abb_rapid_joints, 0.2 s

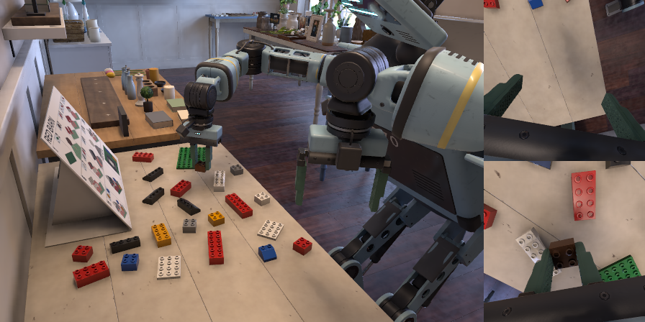R joints 131 52 -107 97 94 -79 -6, 547 -309 68, 1 1 -100, 75 -66 0, 30. L joints 143 45 -92 105 -73 98 -61, 494 218 239, 0 -1 -100, -85 52 0, 110. Torso joints 315. Base. Camera 864 623 561, -39 -81 -44, -91 42 3
T_ROB_R: MoveAbsJ [131.4,52.0,-107.0,96.5,94.0,-78.5,-5.5], vmax, fine, tool0;
T_ROB_R: g_MoveTo 30.4;
T_ROB_L: MoveAbsJ [143.1,45.4,-91.9,104.7,-73.1,98.0,-61.1], vmax, fine, tool0;
T_ROB_L: g_MoveTo 110.0;
Set_torso [314.6];
Set_base [0.0,0.0,0.0];

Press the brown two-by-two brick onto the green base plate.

T_ROB_R: MoveAbsJ [132.7,57.3,-108.2,94.2,94.4,-79.0,-19.7], vmax, fine, tool0;
T_ROB_R: g_MoveTo 0.0;
T_ROB_L: MoveAbsJ [143.1,45.3,-91.9,104.7,-73.1,98.1,-61.1], vmax, fine, tool0;
